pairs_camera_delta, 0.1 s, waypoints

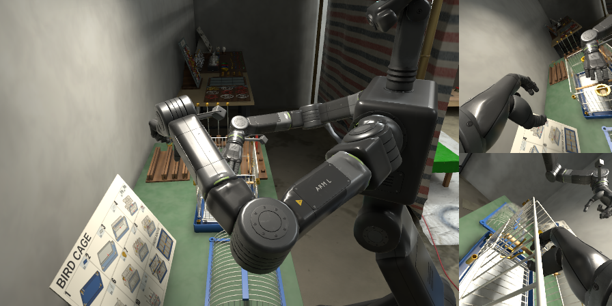R 4 102 1169, -21 98 5, -4 4 -100, 24, tips 15 28 125, 23 65 126, 6 69 124, -10 40 66, -22 40 58. L -149 -15 888, -10 70 71, 34 69 -64, 55, tips 15 -12 124, 24 -82 125, 6 -82 126, -10 -40 66, -21 -39 60. Base. Camera 752, -2 -90 -44

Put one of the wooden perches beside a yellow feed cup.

R: position x=+6 y=-30 z=-17 rotation rx=+0.5 ry=-0.4 rz=-0.1 grip=+3 thumb thumb_x=+0 thumb_y=-1 thumb_z=+0 index index_x=+1 index_y=+0 index_z=+0 middle middle_x=+0 middle_y=+6 middle_z=+2 ring ring_x=+0 ring_y=+0 ring_z=+0 little little_x=+0 little_y=+0 little_z=+0 | L: position x=+1 y=+1 z=-2 rotation rx=-0.4 ry=-0.5 rz=-0.1 grip=+1 thumb thumb_x=+0 thumb_y=+0 thumb_z=+0 index index_x=+0 index_y=+0 index_z=+0 middle middle_x=+0 middle_y=+0 middle_z=+0 ring ring_x=+0 ring_y=-1 ring_z=-1 little little_x=+0 little_y=+0 little_z=+0 | base forward=+0 left=+0 turn_left=+0.0
